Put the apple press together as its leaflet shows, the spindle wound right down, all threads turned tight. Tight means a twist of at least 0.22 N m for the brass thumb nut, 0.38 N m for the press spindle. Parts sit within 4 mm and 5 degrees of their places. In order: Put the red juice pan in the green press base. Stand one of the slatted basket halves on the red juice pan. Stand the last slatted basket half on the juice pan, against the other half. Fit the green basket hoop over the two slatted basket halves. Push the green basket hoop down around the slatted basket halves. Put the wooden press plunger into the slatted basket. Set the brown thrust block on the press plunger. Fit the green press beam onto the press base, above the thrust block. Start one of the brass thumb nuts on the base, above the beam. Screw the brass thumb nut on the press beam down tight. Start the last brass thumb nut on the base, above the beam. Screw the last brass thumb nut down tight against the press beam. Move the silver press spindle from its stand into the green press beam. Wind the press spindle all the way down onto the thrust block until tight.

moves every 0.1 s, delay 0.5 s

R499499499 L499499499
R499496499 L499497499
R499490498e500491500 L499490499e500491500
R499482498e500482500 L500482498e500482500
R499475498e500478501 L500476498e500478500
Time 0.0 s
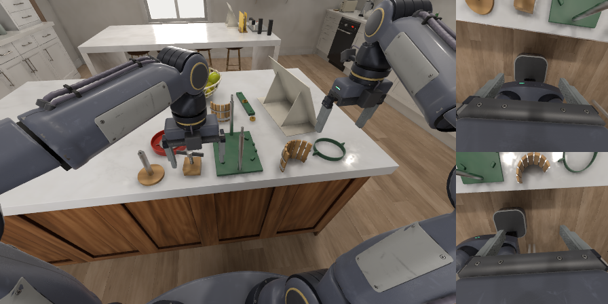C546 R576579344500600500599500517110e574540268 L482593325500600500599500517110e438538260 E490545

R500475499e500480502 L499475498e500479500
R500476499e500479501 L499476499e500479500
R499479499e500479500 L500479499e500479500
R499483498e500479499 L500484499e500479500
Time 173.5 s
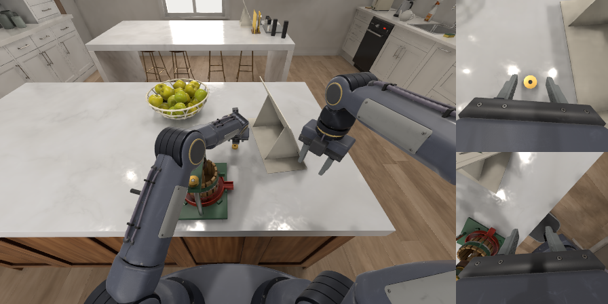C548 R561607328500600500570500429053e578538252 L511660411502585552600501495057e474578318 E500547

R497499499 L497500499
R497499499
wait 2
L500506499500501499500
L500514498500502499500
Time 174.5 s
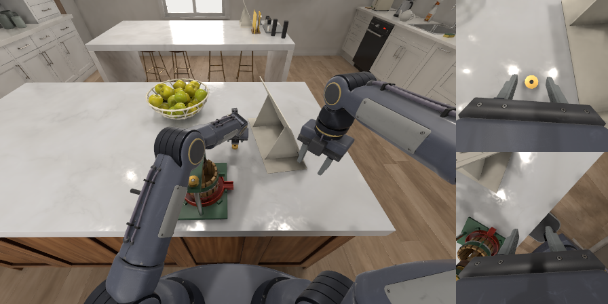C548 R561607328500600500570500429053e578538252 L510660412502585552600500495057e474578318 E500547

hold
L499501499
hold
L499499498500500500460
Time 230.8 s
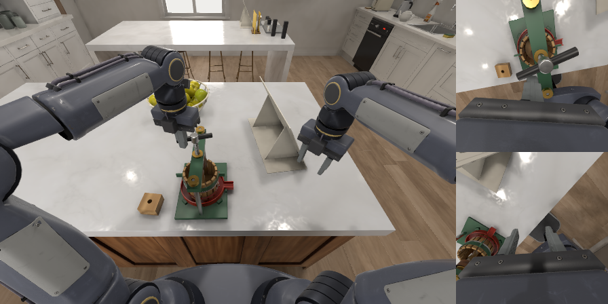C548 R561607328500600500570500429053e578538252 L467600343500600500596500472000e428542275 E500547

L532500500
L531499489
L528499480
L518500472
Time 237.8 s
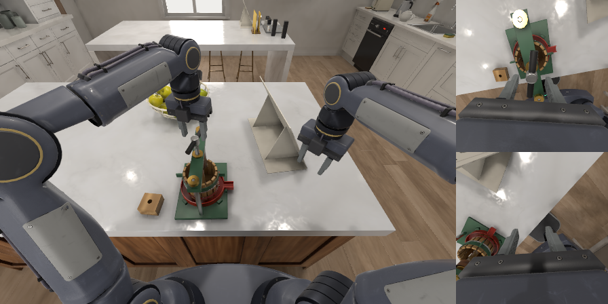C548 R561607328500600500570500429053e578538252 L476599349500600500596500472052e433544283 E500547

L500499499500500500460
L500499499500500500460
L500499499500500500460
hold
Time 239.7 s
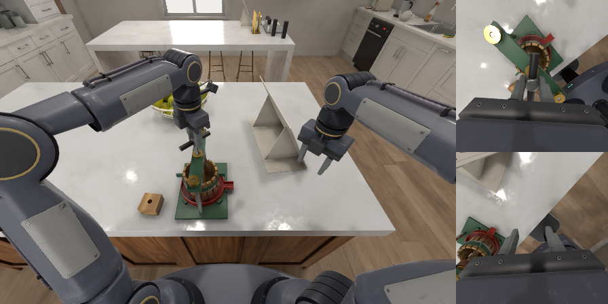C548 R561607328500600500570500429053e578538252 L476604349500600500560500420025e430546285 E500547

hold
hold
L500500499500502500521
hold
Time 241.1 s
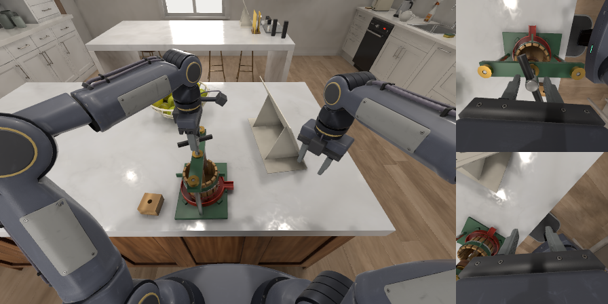C548 R561607328500600500570500429053e578538252 L476605349500600500495500400046e428548287 E500547

L455486480500477500500
L448495477500475500500
L449499477500475500500
L450500478500475500500
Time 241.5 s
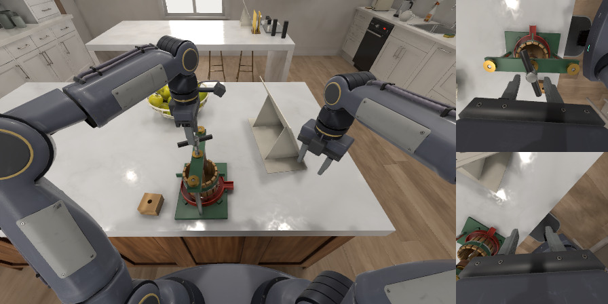C548 R561607328500600500570500429053e578538252 L474595348500600501498501400046e428546285 E500547

L450500477499475501500
L451501478499475501500
L451505478500475500500
L455516480500476500500
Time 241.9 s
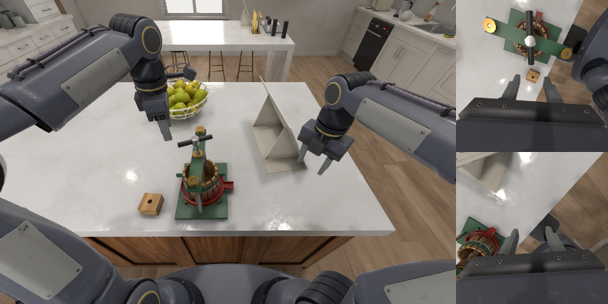C548 R561607328500600500570500429053e578538252 L457587341500600501530501405046e423542270 E500547

L461527482500477500500
L474534488500486500500
L487535493500495501500
L496528497
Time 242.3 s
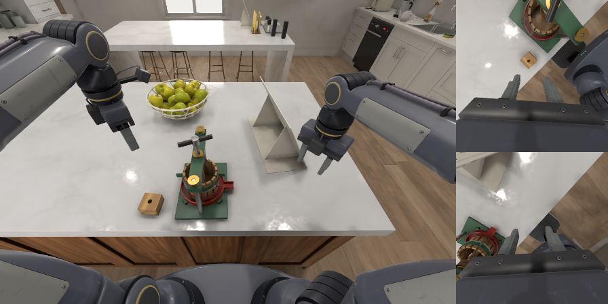C548 R561607328500600500570500429053e578538252 L435588331500600500564500423046e421540254 E500547

L499518499
L500508499
hold
hold
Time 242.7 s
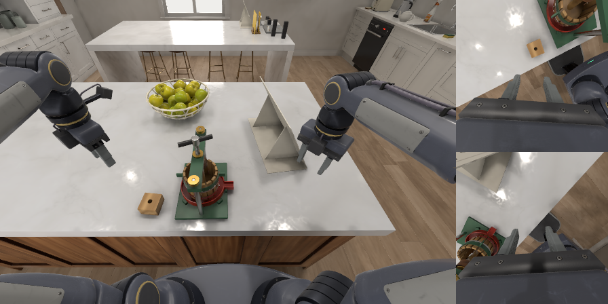C548 R561607328500600500570500428053e578538253 L418599324501600501584500446046e423539246 E500547

hold
hold
hold
hold
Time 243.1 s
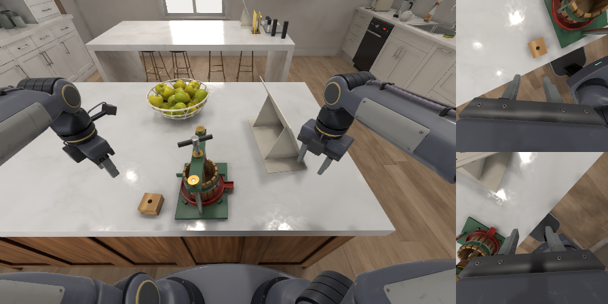C548 R561607328500600500570500429053e578538252 L417608324500600500585501447046e423539246 E500547

hold
hold
hold
hold
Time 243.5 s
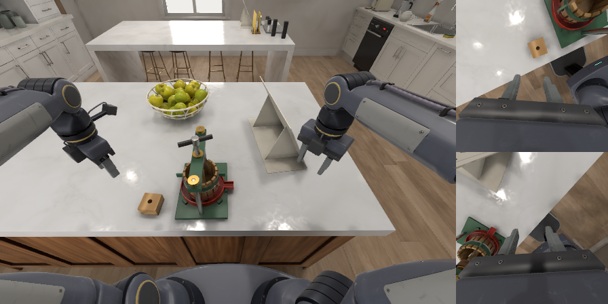C548 R561607328500600500570500429053e578538252 L417607324499600501585501447046e423539246 E500547

hold
hold
hold
hold
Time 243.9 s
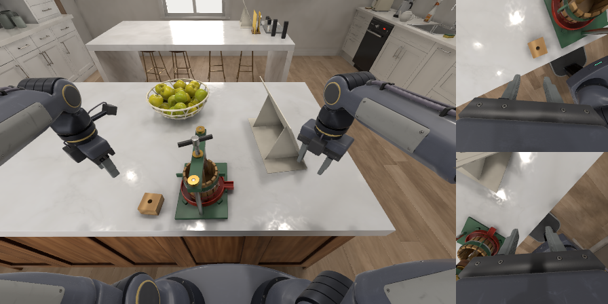C548 R561607328500600500570500429053e578538252 L417607324499600501585501447046e423539246 E500547

done
